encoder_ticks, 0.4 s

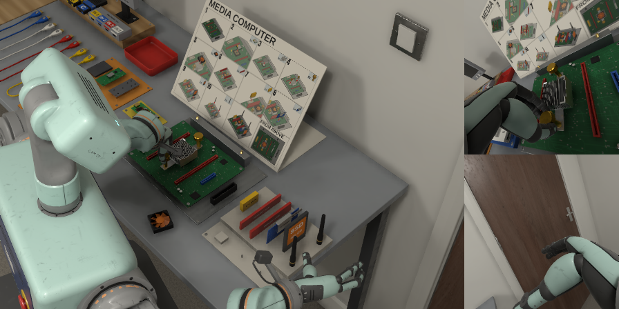R joints 1 14 -12 143 11 -72 111, 440 -177 257, 72 60 -34, 67 -74 11, 81, tips 13 -10 103, 18 89 104, 3 90 105. L joints -3 45 -9 129 48 -120 117, 351 387 65, 0 1 -100, -63 -78 -1, 17, tips 13 -23 104, 18 -53 105, 3 -53 105. Torso joints 290. Base. Camera -85 -733 1306, 34 61 -72, 88 -48 1
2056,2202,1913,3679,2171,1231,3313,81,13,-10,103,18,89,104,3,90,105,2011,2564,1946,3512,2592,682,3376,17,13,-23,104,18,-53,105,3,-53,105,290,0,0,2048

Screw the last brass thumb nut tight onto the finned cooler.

2056,2202,1913,3678,2170,1231,3313,81,13,-10,103,18,89,104,3,90,105,1886,2884,1945,3473,2625,1416,2711,1,14,-35,102,17,-45,103,3,-49,103,290,0,0,2048
